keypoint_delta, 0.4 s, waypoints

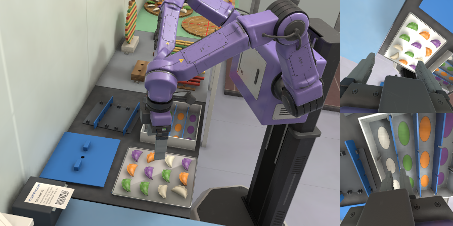R 32 857 1230, 0 100 0, 99 0 -16, 18. L 23 698 845, 0 100 0, -22 0 98, 94. Base. Camera 926, 5 57 82, 100 -9 0

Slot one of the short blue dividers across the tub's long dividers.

R416502526493500505507500495 L500500500499500500499500500 B501500501
